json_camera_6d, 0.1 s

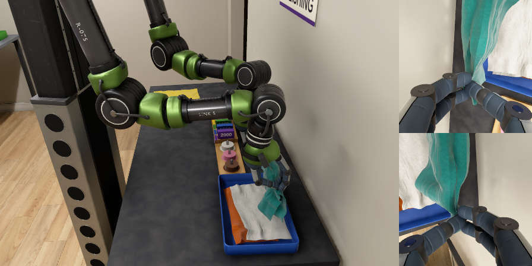R 207 131 842, 51 73 45, 86 -46 -23, 0, tips 0 -9 143, 12 -1 146, -12 1 145. L 199 37 1002, 51 73 45, -86 46 23, 0, tips 0 8 144, 12 -1 146, -12 -1 146. Base. Camera 737, -5 -86 -50
{"right": {"position": [0.207, 0.131, 0.842], "rotation": [-0.040, -0.507, 0.861, 0.860, -0.456, -0.229], "gripper": 0.000, "thumb": [0.000, -0.009, 0.143], "index": [0.012, -0.001, 0.146], "middle": [-0.012, 0.001, 0.145]}, "left": {"position": [0.199, 0.037, 1.002], "rotation": [0.042, 0.505, -0.862, -0.859, 0.459, 0.228], "gripper": 0.000, "thumb": [0.000, 0.008, 0.144], "index": [0.012, -0.001, 0.146], "middle": [-0.012, -0.001, 0.146]}, "base": [0.000, 0.000, 0.000]}

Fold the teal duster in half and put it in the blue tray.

{"right": {"position": [0.220, 0.134, 0.844], "rotation": [-0.041, -0.506, 0.862, 0.861, -0.455, -0.226], "gripper": 0.000, "thumb": [0.000, 0.016, 0.129], "index": [0.012, -0.021, 0.134], "middle": [-0.012, -0.020, 0.134]}, "left": {"position": [0.213, 0.041, 1.005], "rotation": [0.042, 0.499, -0.866, -0.862, 0.456, 0.221], "gripper": 0.000, "thumb": [0.000, -0.019, 0.127], "index": [0.012, 0.021, 0.133], "middle": [-0.012, 0.021, 0.134]}, "base": [0.000, 0.000, 0.000]}
